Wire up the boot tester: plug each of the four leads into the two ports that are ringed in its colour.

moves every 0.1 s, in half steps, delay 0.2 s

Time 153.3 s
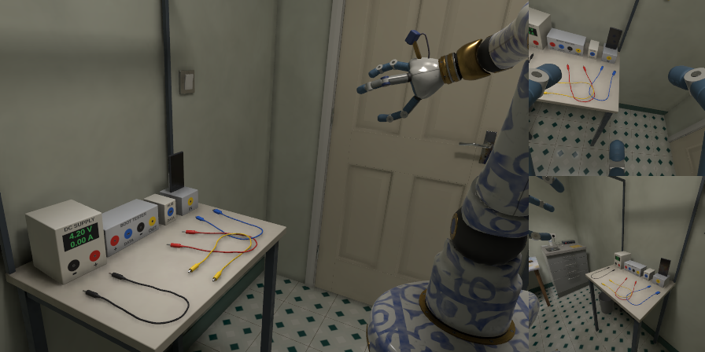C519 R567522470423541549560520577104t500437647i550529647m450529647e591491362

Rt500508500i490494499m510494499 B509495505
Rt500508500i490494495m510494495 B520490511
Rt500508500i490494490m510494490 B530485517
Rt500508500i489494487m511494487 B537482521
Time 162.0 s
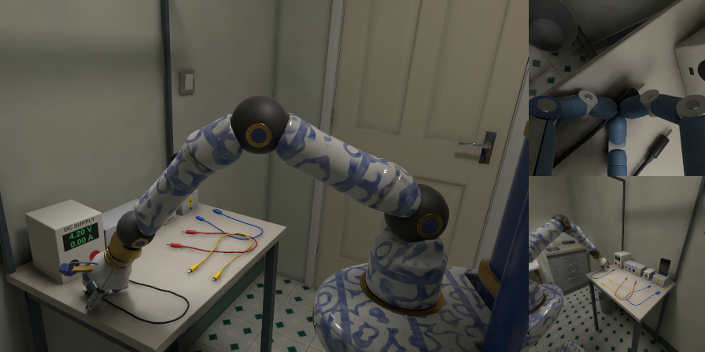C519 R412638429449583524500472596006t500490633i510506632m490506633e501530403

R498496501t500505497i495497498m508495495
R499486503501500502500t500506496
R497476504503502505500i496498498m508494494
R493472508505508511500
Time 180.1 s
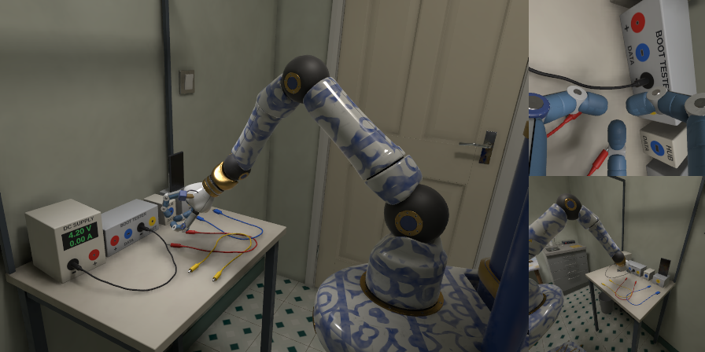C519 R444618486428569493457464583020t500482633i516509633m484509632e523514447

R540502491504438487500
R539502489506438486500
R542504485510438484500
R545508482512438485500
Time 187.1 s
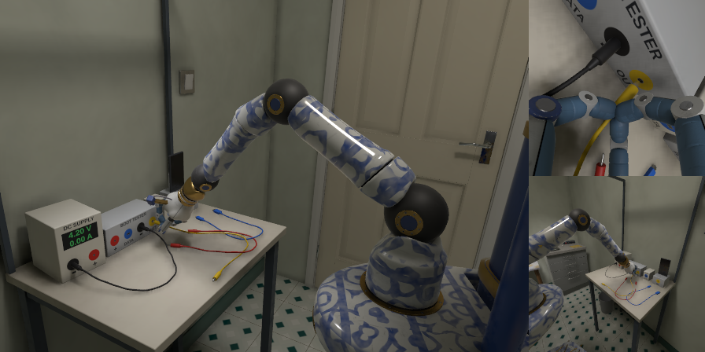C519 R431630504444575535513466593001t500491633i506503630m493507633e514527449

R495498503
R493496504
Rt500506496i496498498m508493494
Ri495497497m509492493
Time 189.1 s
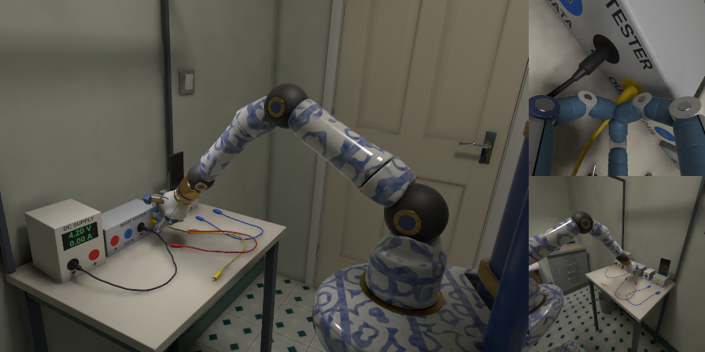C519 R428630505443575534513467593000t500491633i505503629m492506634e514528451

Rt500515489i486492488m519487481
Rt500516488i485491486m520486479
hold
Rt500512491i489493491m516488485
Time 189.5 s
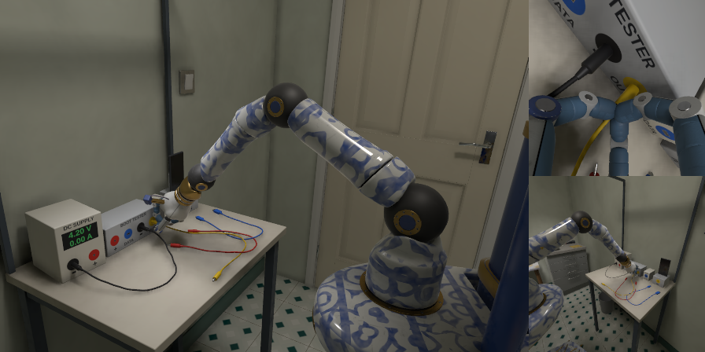C519 R428630505444575535513467593000t500491633i505503630m493507634e514528451

Rt500512492m515488486
R504500498t500510492i491495492m513489487
R505500497t500502496i499499497m505494493
R507498496t500493499i507504501m495500497
R511496495t500490500i510506503m491502499
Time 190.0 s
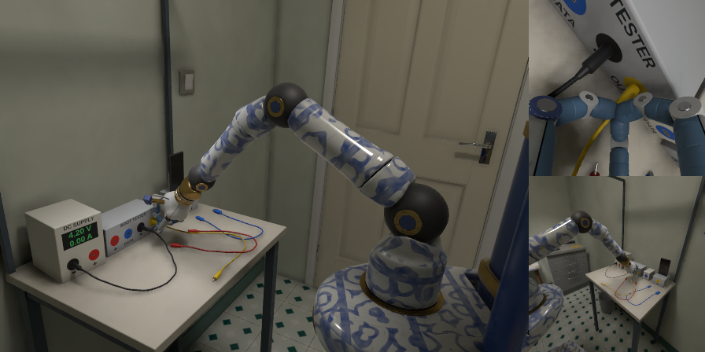C519 R429630505444575535513467593000t500492633i505503630m493507634e514528450

R511492495t500490501i509506503m491503500
R509488495t500495501
R514480493t500499500
R521470489
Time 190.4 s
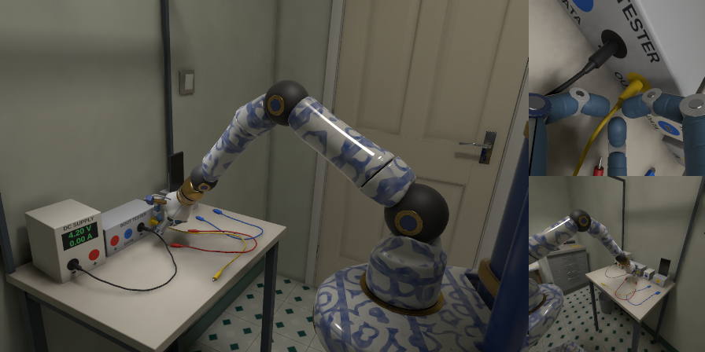C519 R431629504443575535513467593019t500481633i514508632m485508632e515525449

R537466481501490502500
R561472474504478507500e532450484
R578482472502466504500e549452504
R583490469497458495500e576462544
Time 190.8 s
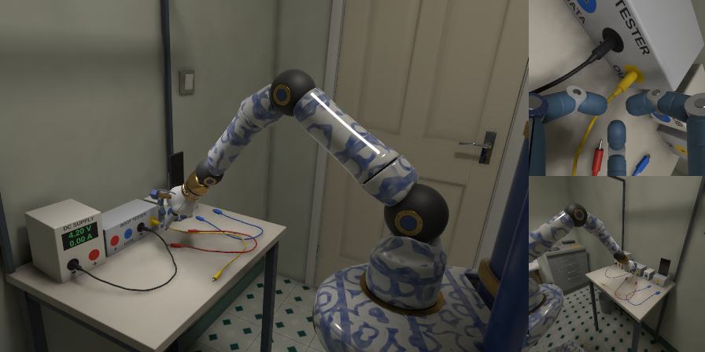C519 R437623501441574532509466594021t500481633i516509633m484509632e520517445

R575498471493458486500e576472553
R556504474494466479500
R534518478495478478500
R510530484497488486500
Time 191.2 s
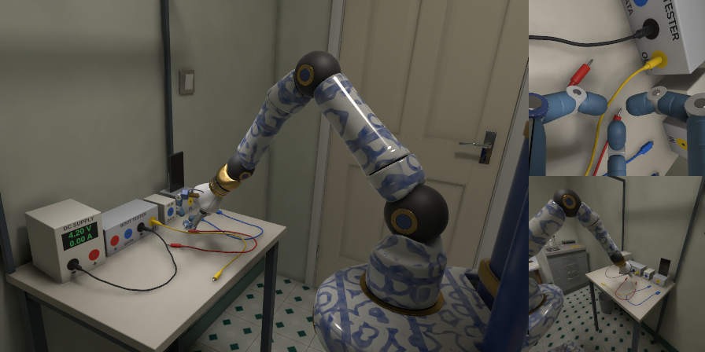C519 R453621494438577514481468593021t500481632i516509633m484509632e532510452

R495526489496494493500e485516505
R495514496e494510505
hold
hold
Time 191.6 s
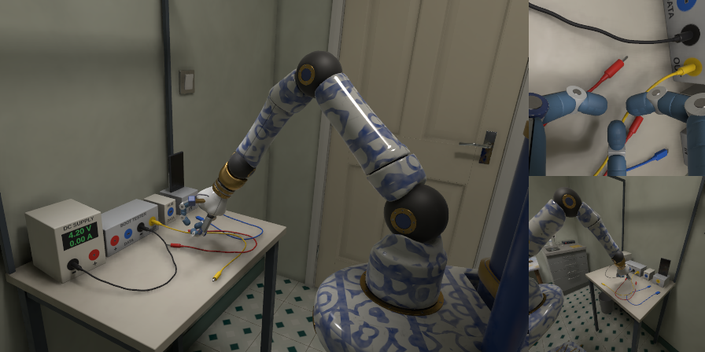C519 R455626491445583507470473591021t500481632i516509633m484509632e530512452

hold
R484512495
R470524490
R465536489
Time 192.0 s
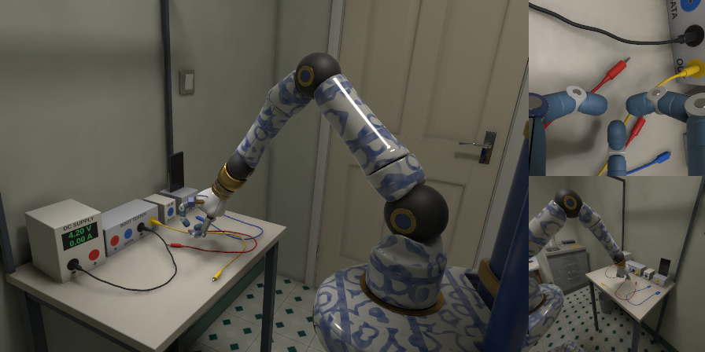C519 R454627490445583507470473591021t500481632i516509633m484509632e529513452

R470540490503502501500
R479536495
R487530497
R496520500
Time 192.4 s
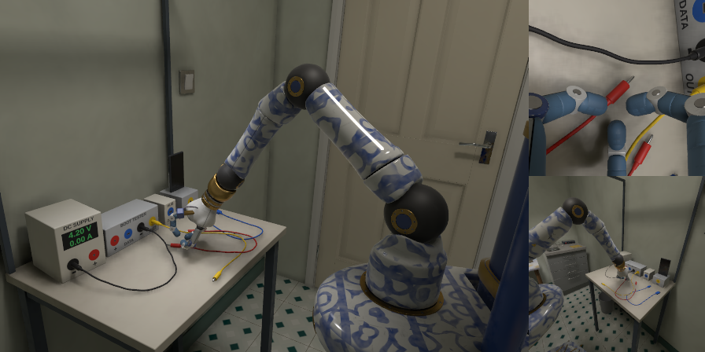C519 R448635488445583508471472591021t500481632i516509633m484509632e524520455

R500514500
hold
hold
hold
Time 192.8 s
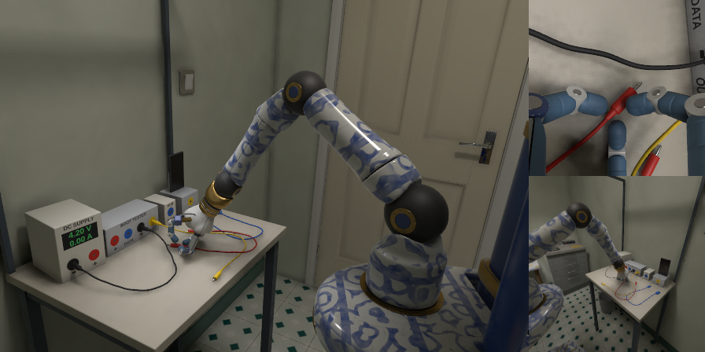C519 R447638488444583508471472591021t500482632i516509633m484510632e524522457

Rt500505500i496497500m503497500
R499502503
Ri496497500m503497500
Rt500504500i495498500m504497500
Rt500504501i495498500
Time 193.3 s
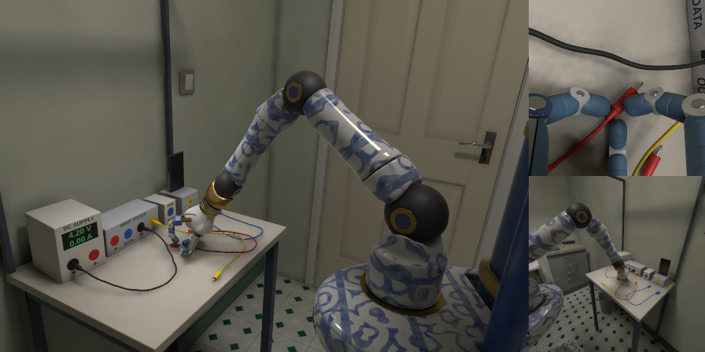C519 R447638488445583508471472591013t500486632i513507633m487508632e524522457

Ri500501500m504497501
Rt500499500i501500500m502499500
Rt500502498i496497497m503498497
Rt500503497i494496496m503498496
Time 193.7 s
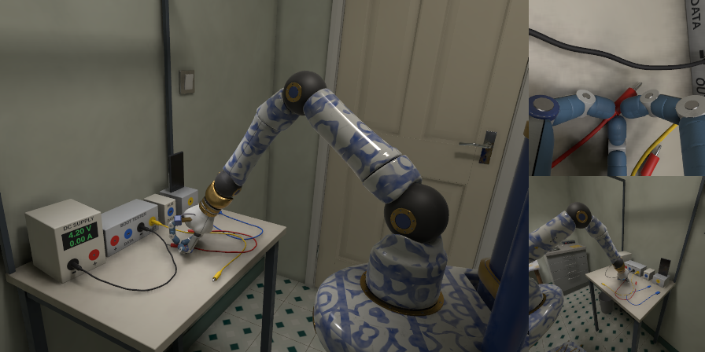C519 R447638488444583508471471591008t500489633i510507633m490506633e524522457

Ri494496497
Ri497498499m504497497
R500502500i499499501
Ri500500502
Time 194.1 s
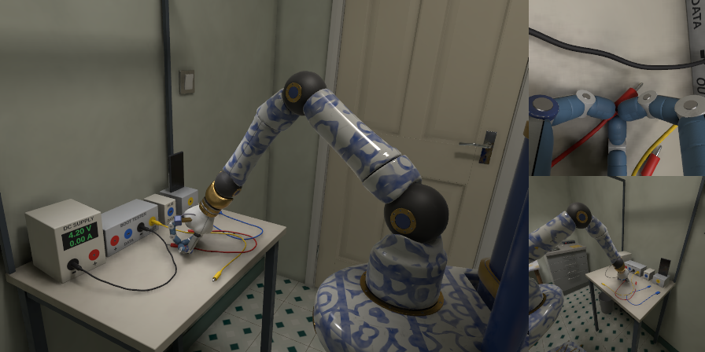C519 R447638488444583508471472591005t500489632i507504630m490506632e524522457

R500504500m505497496
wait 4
Rm504496496
R500500500
R498492501
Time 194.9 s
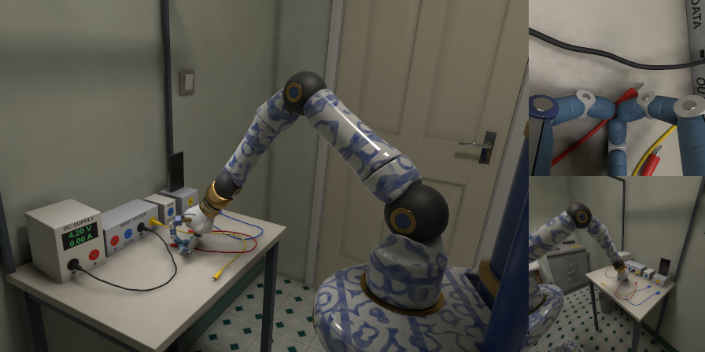C519 R447638488444583508471471591005t500489632i508504630m490506633e524522458

R497478499t500504497m505495495
R491466491500502504500i499500501
R484462481502506513500t500505497i494497496m506497496
R477466473501508515500
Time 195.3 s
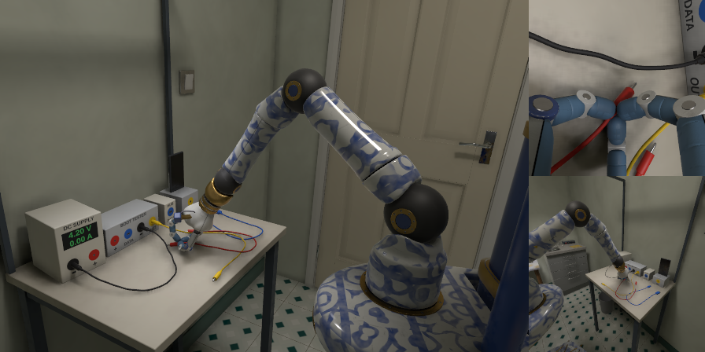C519 R446634487443582508472471592005t500490632i508505632m490505632e525519455

R472478463502514517500
R460482457505522522500
R450480458508530521500t500506496i496497497m508495494
R437480451505536509500t500507496i495496496m509494494
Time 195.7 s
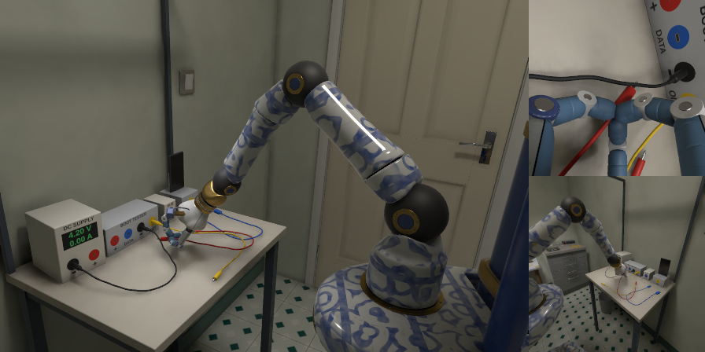C519 R439629480434574516485467593002t500490632i505503630m491506632e519516444

R428488442500536500500i494496496
R426498448498528496500m509494493
R435508470499518494500m509493493
R449516492498510496500t500508495
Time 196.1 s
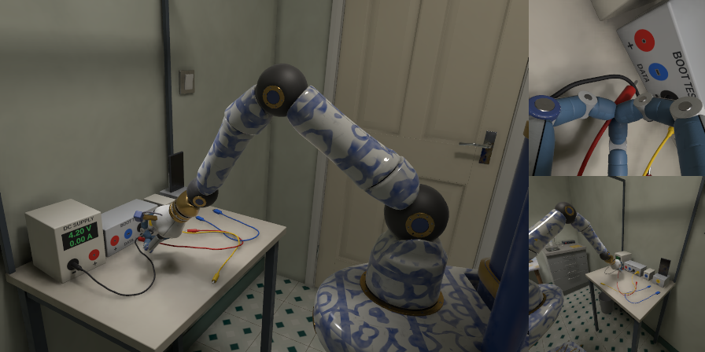C519 R425626471438572532508466594001t500491632i505503630m491506632e508519421

R468516503500504500500t500507495m509494493
R484510504t500505497i496497498m507495495
hold
hold
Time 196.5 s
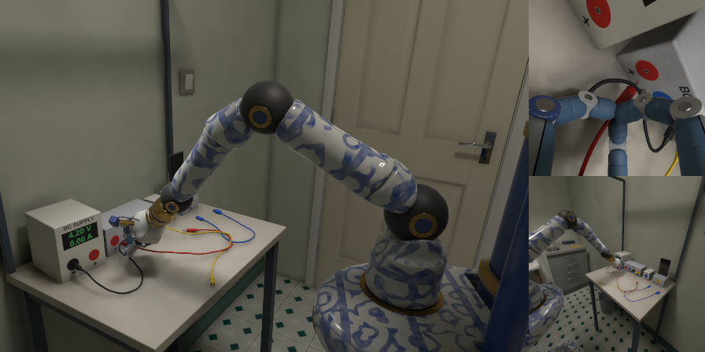C519 R418629470441573534512466593001t500491633i505503630m491506633e504525419

Rt500506496
hold
hold
hold
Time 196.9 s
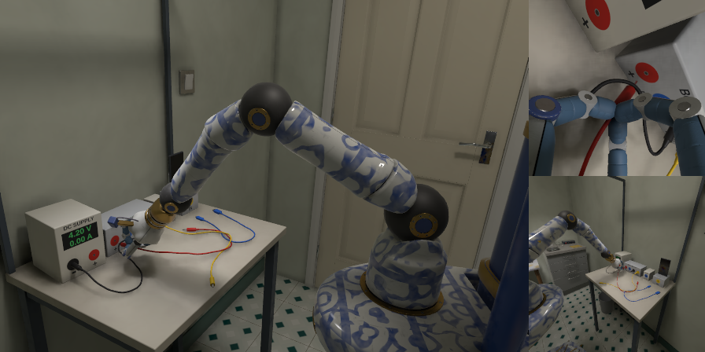C519 R418629470441573534512466593001t500491633i505503631m491506633e504526419

hold
hold
hold
hold
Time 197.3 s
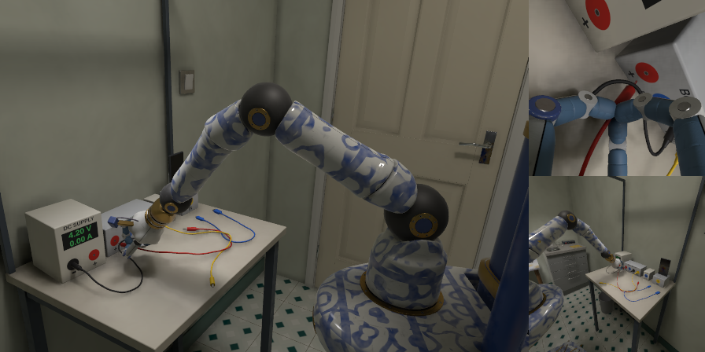C519 R418629470441573534512466593001t500491633i505503631m491506633e504526419

hold
hold
hold
hold
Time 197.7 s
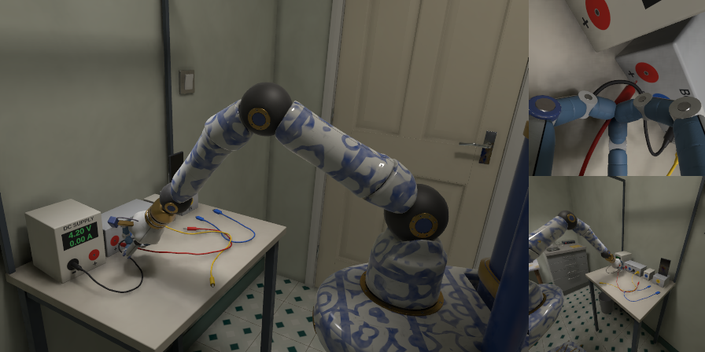C519 R418629470441573534512466593001t500491633i505503631m491506633e504526419

hold
hold
R496498502502500504500
R491498505505500509500
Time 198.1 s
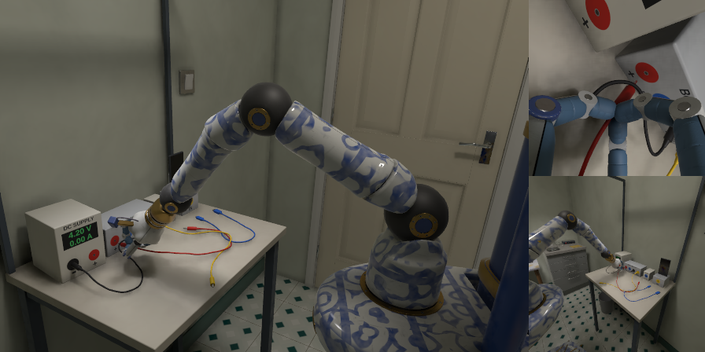C519 R418629470441573534512466593001t500491633i505503631m491506633e504526419

R490498507505500509500
R490500507503500505500
R492502506
R493504508
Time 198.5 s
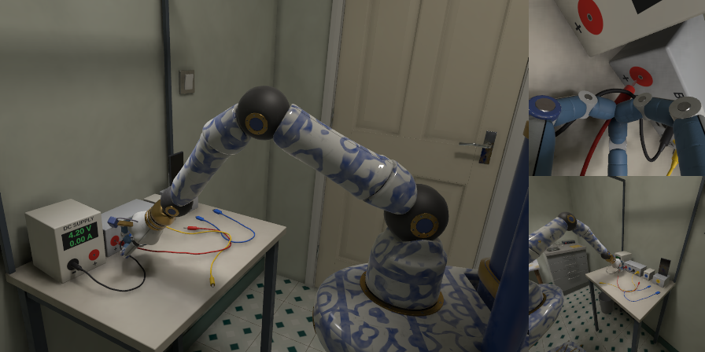C519 R416629471437569536513464592001t500491633i505503631m491506633e502527417

R494502505
R495500503
R493498504t500507496i495497497m508494494
R491498505t500508495i494496496m510494493
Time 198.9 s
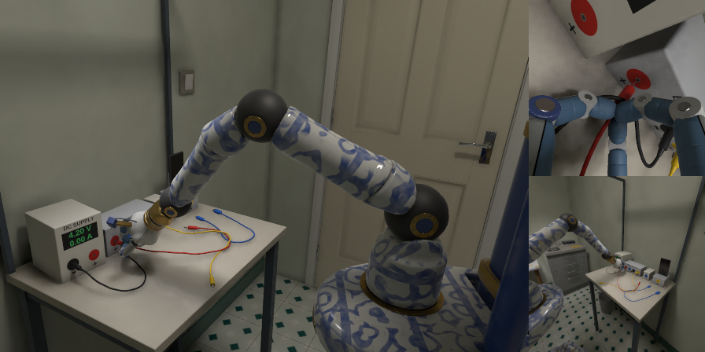C519 R415630472437569536514464592001t500491633i505503630m491506633e502529418

Ri493496495m511493492
hold
Rt500509494
hold
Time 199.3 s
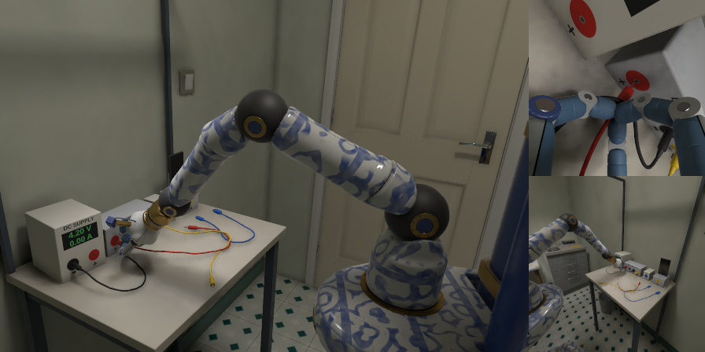C519 R414629472437569536513464592001t500491633i504503630m490506633e502529418

hold
hold
hold
hold
hold
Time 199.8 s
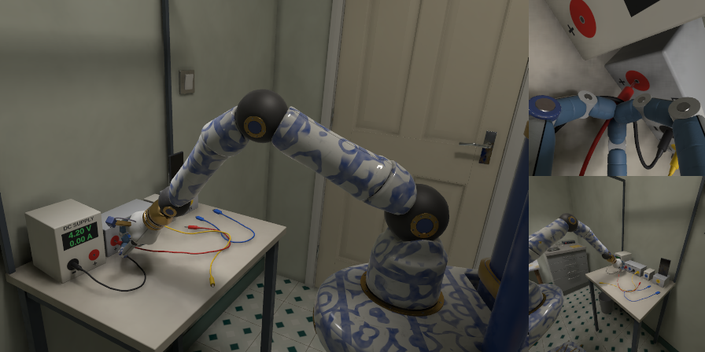C519 R414629472437569536513464592001t500491633i504503630m490506633e502529418

R502500499
R511498495
R514498493
R512496494t500506496i496497497m508495494
hold
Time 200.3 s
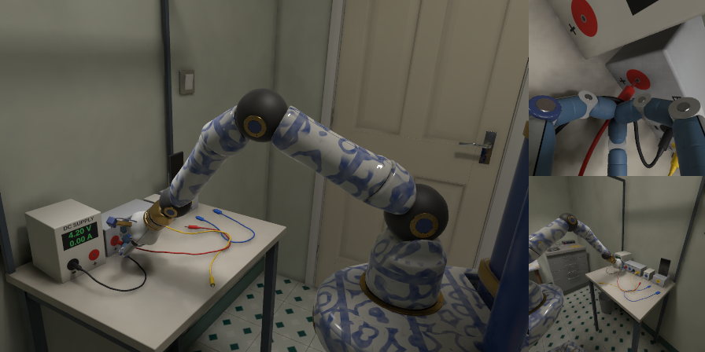C519 R416629472437569536514464592001t500491633i504503630m491506633e502527417

hold
R500498500
hold
hold
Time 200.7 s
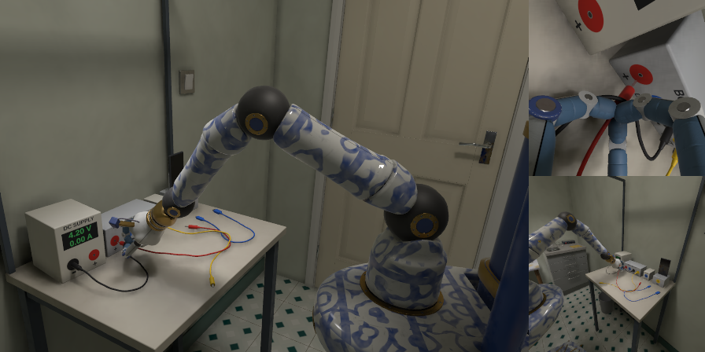C519 R417629471437569536514464592001t500491633i504503631m491506633e503527416

hold
R495500503502502504500
R488500504503502505500
R489502505
R495504507
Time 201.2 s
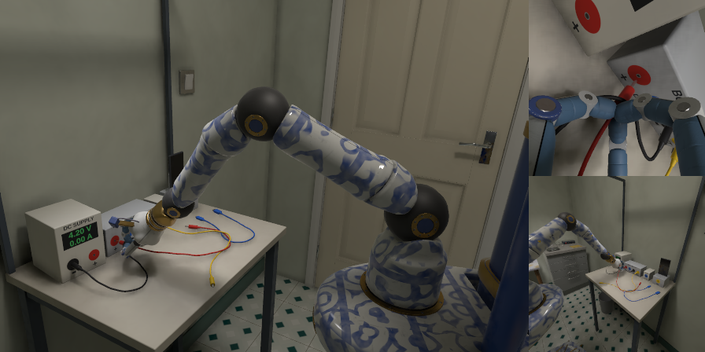C519 R416629471436568537515463592001t500491633i504503631m491506633e502527416

R496504505
R495500503
R493498504t500507495m509494493
R491498505t500508495i495496496
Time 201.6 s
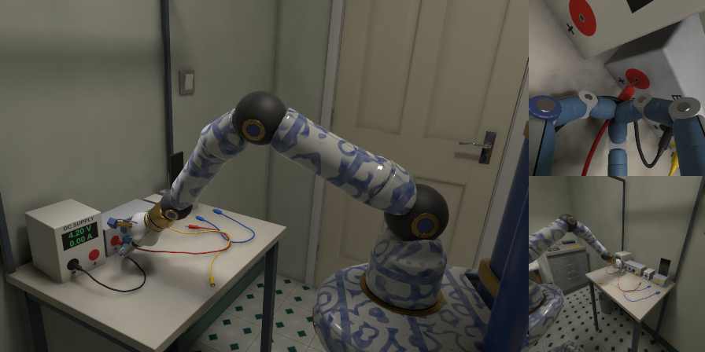C519 R415630472436567537515463592001t500491633i504503631m491506633e501529416

Rt500509494i494495495m511493492
R496502502t500508495i494496496m510493493
Rt500507495i495496496m509494493
hold
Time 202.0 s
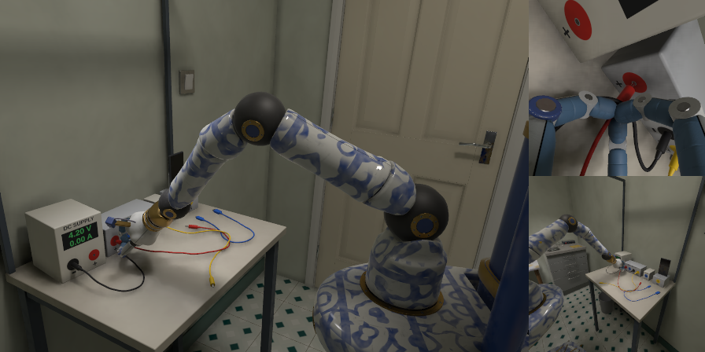C519 R414629473436567537515463592001t500491633i504503631m491506634e501530416

Rt500508495i494496496
Rt500509494i493495495m511493491
R498500501t500511492i491494492m514491488
R493500504t500514489i487492488m518489484
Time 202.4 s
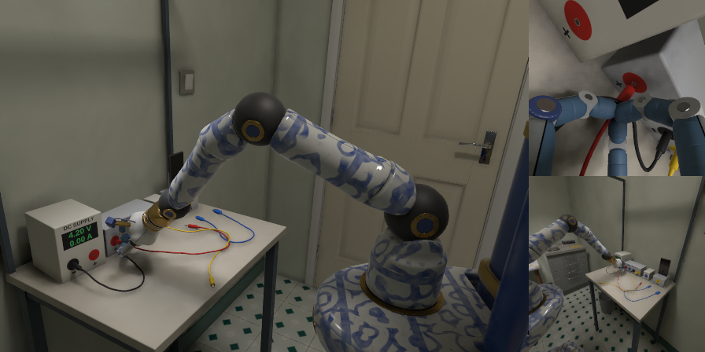C519 R414629473436567537515463592001t500491633i504503631m491506634e501530416

R488500506i486491487m518489483
R486500507
R484498508
R482498509
